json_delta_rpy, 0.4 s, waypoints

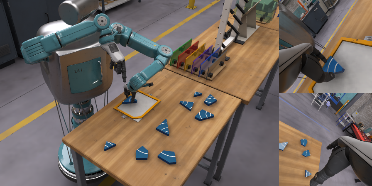R 485 16 373, 0 0 -100, 100 0 0, 72, tips 15 -12 123, 15 106 124, 6 44 75. L 303 190 31, 0 0 -100, 100 -1 0, 23, tips 15 -21 124, 15 -73 125, 6 -45 63. Base. Camera 1354 -453 1028, -66 44 -61, 54 84 3

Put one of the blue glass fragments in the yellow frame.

{"right": {"position": {"x": -0.2, "y": -0.3, "z": -0.1}, "thumb": {"thumb_x": -0.1, "thumb_y": 0.3, "thumb_z": 0.1}, "index": {"index_x": 0.2, "index_y": 0.1, "index_z": 0.4}, "middle": {"middle_x": 0.1, "middle_y": 0.1, "middle_z": -0.8}}, "left": {"position": {"x": -1.5, "y": -0.9, "z": -3.8}, "rotation": {"roll": 0.0, "pitch": -0.1, "yaw": 0.0}, "grip": 0.08, "thumb": {"thumb_x": 1.0, "thumb_y": -13.8, "thumb_z": -2.9}, "index": {"index_x": 1.1, "index_y": 11.7, "index_z": -1.9}}}
